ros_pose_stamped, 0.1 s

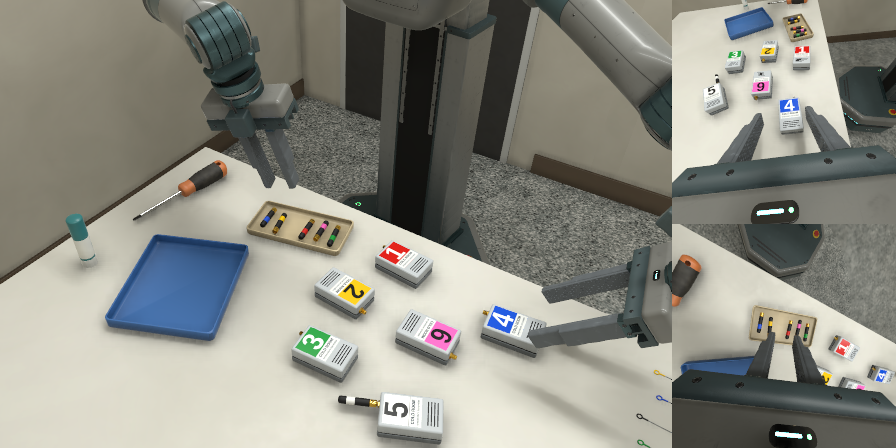R 588 160 115, -23 13 -96, -37 90 21, 32. L 542 609 77, 19 -73 -66, -97 -25 -1, 75. Camera 1135 745 702, -58 -49 -65, -65 76 0
right_pose: {position: {x: 0.5883, y: 0.1600, z: 0.1155}, orientation: {x: 0.199, y: -0.971, z: -0.089, w: 0.101}}
right_gripper: {position: 0.0315}
left_pose: {position: {x: 0.5418, y: 0.6088, z: 0.0768}, orientation: {x: 0.719, y: -0.558, z: 0.329, w: 0.250}}
left_gripper: {position: 0.0751}

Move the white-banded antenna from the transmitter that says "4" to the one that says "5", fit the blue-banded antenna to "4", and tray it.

right_pose: {position: {x: 0.5932, y: 0.1260, z: 0.0827}, orientation: {x: 0.162, y: -0.979, z: 0.005, w: 0.124}}
left_pose: {position: {x: 0.5293, y: 0.6113, z: 0.0762}, orientation: {x: 0.712, y: -0.562, z: 0.330, w: 0.261}}
